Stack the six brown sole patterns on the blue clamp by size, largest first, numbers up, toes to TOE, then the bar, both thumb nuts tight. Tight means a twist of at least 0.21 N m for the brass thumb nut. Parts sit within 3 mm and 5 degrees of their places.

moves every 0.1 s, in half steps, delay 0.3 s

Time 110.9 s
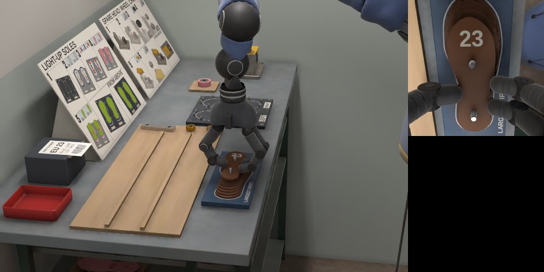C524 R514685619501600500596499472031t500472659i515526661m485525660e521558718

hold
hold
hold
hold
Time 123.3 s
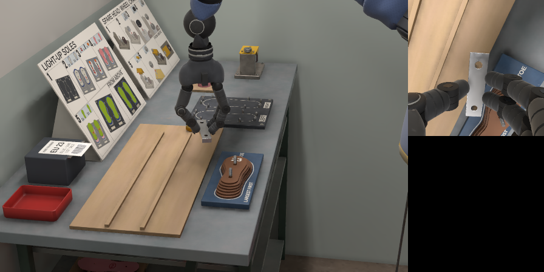C524 R500669643501600500600499508018t500480676i515521678m485520678e536552738

R542516432497520501500e470504452
R526522460
R513522482
R506512494
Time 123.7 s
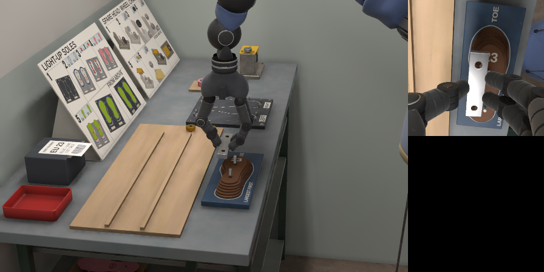C524 R511670625500600501598501483018t500480676i515521678m485520678e530547725

hold
R502498497
hold
hold
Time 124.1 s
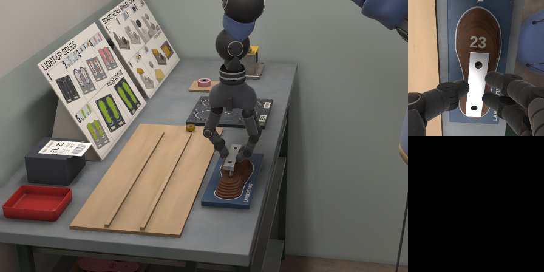C524 R514674620500600500598500479018t500480676i515521678m485520678e527548720

hold
R503500499503496499500
R502504501504494498500
R501506498503496499500
R501508498
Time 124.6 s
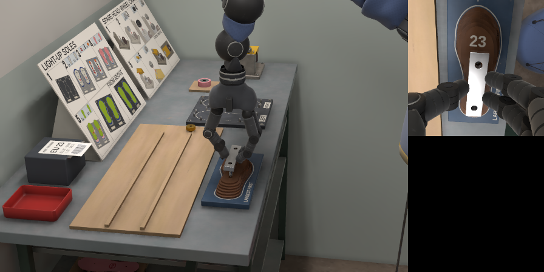C524 R514674620500600500598500479018t500480676i515521678m485520678e527549720

R503508499i500495499
R503506499t500504500i500496500m500496499
Rt500495505i500501503m500501503
Rt500495505i500501503
